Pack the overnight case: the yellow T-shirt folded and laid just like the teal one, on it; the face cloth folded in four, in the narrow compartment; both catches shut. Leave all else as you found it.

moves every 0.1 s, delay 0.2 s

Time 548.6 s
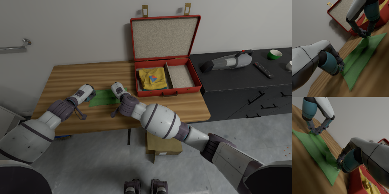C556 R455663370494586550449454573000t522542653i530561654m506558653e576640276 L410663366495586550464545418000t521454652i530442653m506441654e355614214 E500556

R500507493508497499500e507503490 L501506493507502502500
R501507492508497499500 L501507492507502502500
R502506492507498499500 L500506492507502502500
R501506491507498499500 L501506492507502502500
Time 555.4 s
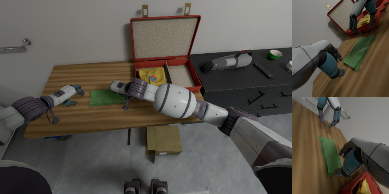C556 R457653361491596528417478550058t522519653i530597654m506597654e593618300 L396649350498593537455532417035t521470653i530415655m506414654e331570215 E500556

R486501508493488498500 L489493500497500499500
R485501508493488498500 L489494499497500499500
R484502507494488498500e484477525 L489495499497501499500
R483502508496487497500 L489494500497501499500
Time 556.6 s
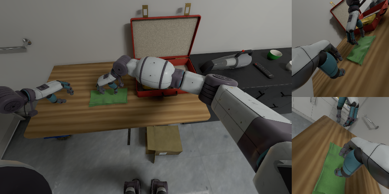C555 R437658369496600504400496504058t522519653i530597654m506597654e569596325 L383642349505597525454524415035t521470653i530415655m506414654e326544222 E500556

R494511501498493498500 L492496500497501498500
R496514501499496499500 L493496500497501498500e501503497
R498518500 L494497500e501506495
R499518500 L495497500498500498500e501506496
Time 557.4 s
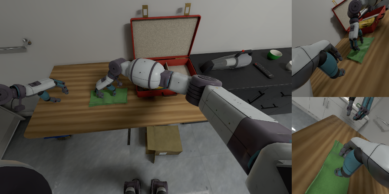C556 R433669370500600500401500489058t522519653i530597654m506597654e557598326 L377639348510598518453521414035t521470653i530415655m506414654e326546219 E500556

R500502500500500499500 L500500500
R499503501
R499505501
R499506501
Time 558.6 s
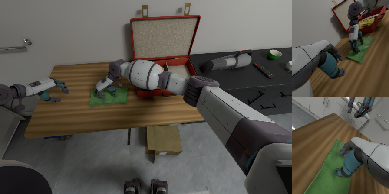C555 R432671371501600500401501488058t522518653i530596655m506596654e554599326 L377639349510598518453521414035t521470653i530415655m506414654e326546220 E500556

Rt499503500i500498500m500500501
Rt500506500i500494500m500496501
hold
Rt500505500i500494500m500495501
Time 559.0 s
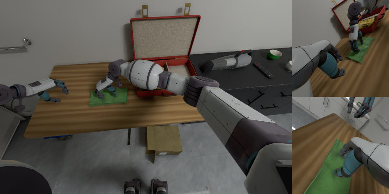C555 R432671371501600500401501488058t522518653i530596655m506596654e554599326 L377639348510598518453521414035t521470653i530415655m506414654e326546219 E500556

Rt500505500i500494500m500495500
Ri500494500m500495500
Rt500505500i500493500m500495500
Rt500506499i500493499m500495500
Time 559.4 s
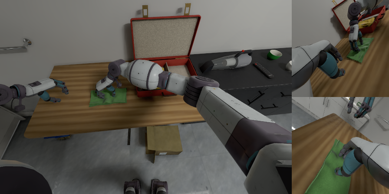C555 R432671371501600500401501488049t521522654i530591655m506592655e554599326 L378639348510598518454521414035t521470653i530415655m506414654e326546219 E500556

Ri500493499m500495500
Rt500506499i500493499m500496500
Rt500504500i500495500m500496500
Rt500504500i500496500m500496500
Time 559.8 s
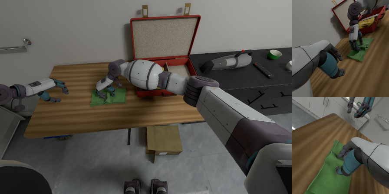C555 R432671371501600500401501489038t521527653i530585655m506586654e554599326 L377639348510598518454521414035t521470653i530415655m506414654e326546219 E500556

Rt500504500i500496500m500497501
Rt500505500i500495500m500497501
Rt500505500i500495500m500496501
Rt500505500i500495500m500496500
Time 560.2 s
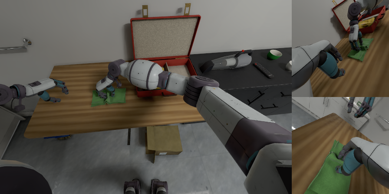C555 R432671371501600500401501489031t521530653i530580655m506581654e554599326 L377639348510598518454521414035t521470653i530415655m506414654e326546219 E500556

Rt500506500i500494500m500495500
Rt500506500i500494500m500495500
Rt500507499i500493499
Rt500507499i500493499m500496500
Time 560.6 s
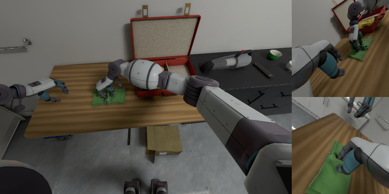C555 R432671371501600500401501489024t521533654i530576655m506577654e554599326 L377639348510598518454521414035t521470653i530415655m506414654e326546219 E500556

Rt500507499i500493499m500496500
Rt500506500m500496501
Rt500501500i500494500m500496501
Ri499500500m500496501
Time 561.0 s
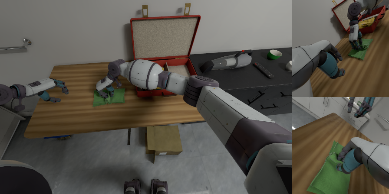C555 R432671371501600500401501489013t521538653i530570655m506572654e554599326 L377639348510598518454521414035t521470653i530415655m506414654e326546219 E500556

Ri500501500m500495500
Rm500494499
Rt500506499i500496499m500499499
Rt501511498i500493498m500498499
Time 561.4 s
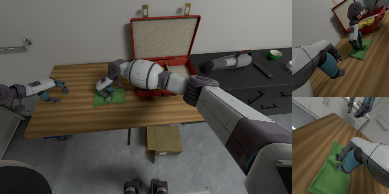C555 R432671371501600500401501489010t521537654i530568655m506568655e554599326 L377639348510598518454521414035t521470653i530415655m506414654e326546219 E500556

Rt501516496i499489497m500497498
Rt501517495i499489496m500496498
Rm500495498
Ri500490496
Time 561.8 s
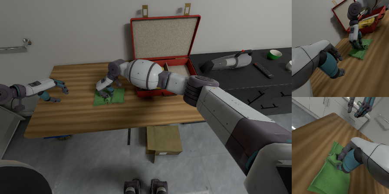C555 R432671371502600500401502489006t521540654i530566655m506567654e554599326 L377639348510598518454521414035t521470653i530415655m506414654e326546219 E500556

hold
hold
hold
hold
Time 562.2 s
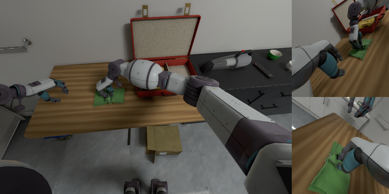C555 R432671371502600500401502489005t521540653i530565655m506566654e554599326 L377639348510598518454521414035t521470653i530415655m506414654e326546219 E500556

hold
hold
hold
hold
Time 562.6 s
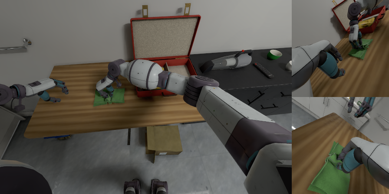C555 R432671371502600500401502489005t521540653i530565655m506566654e554599326 L377639348510598518454521414035t521470653i530415655m506414654e326546219 E500556

hold
hold
hold
hold
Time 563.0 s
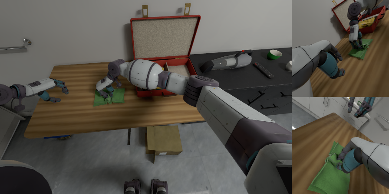C555 R432671371502600500401502489005t521540653i530565655m506566654e554599326 L377639348510598518454521414035t521470653i530415655m506414654e326546219 E500556

hold
hold
hold
hold
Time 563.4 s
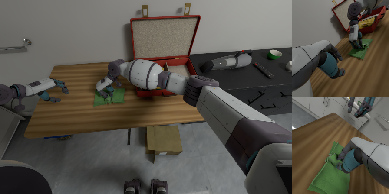C555 R432671371502600500401502489005t521540653i530565655m506566654e554599326 L377639348510598518454521414035t521470653i530415655m506414654e326546219 E500556

hold
hold
hold
hold
